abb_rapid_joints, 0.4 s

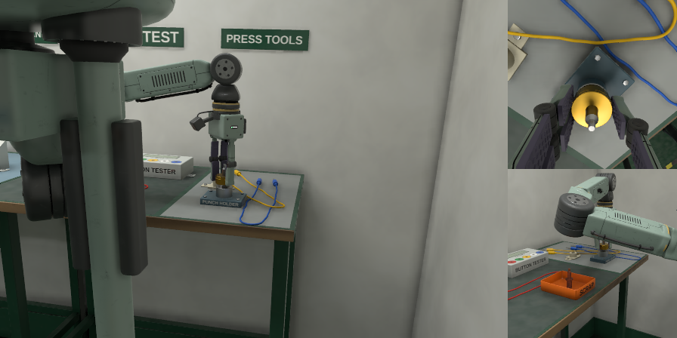R joints -39 102 70 117 70 102 147, 600 -150 68, 0 0 -100, -76 -65 0, 41. Torso joints 523. Camera -274 -361 301, 96 15 -23, 17 -99 4
MoveAbsJ [-38.7,102.2,70.2,116.5,69.7,101.6,147.1], vmax, fine, tool0;
g_MoveTo 40.6;
Set_torso [522.6];

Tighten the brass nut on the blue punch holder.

MoveAbsJ [-38.8,102.6,70.4,116.5,69.5,101.1,142.7], vmax, fine, tool0;
g_MoveTo 30.1;
